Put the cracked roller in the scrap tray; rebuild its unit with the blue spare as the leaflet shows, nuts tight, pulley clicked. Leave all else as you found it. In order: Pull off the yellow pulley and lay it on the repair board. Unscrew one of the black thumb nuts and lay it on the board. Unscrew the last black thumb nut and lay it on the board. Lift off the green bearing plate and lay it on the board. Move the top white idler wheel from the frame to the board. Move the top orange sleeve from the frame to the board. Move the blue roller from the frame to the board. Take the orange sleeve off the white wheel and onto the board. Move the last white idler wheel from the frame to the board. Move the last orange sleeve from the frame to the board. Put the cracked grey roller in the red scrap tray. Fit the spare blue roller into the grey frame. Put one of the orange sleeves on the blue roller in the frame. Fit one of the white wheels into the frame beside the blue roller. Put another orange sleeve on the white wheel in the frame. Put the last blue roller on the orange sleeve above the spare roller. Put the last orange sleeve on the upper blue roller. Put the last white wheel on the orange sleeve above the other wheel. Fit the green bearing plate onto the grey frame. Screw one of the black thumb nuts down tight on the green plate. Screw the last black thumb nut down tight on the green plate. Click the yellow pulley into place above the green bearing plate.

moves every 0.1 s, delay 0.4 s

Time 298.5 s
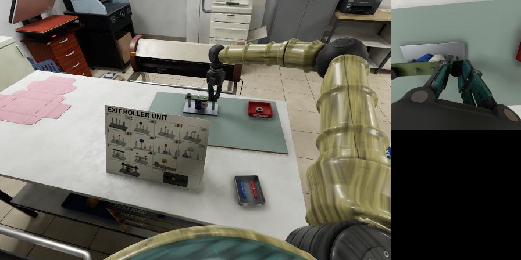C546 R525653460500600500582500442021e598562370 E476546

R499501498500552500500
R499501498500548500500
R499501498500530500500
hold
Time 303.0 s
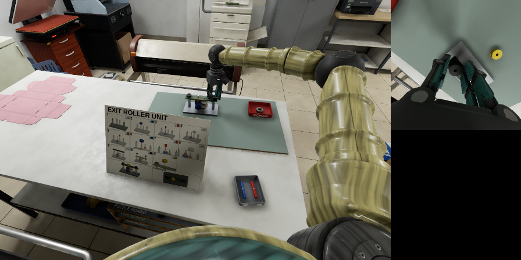C546 R525653459500600500408500462035e601570370 E476546

hold
hold
R499499499500512500500
R499499499500533500500
R499499499500547500500
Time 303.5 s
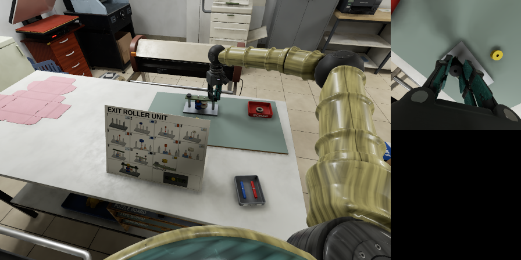C546 R525653459500600500408500462022e601570370 E476546

R499499499501551500500
R500499499501551500500e502500499
R500499499500551500500
R500499499500552500500
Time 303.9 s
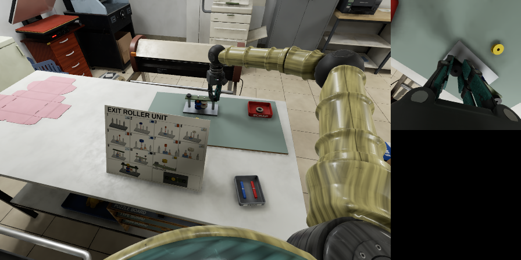C546 R525653459500600500401500484021e600569370 E476546

R500499499500552500500
R500499499500552500500
R500499499500552500500
R500499499500551500500
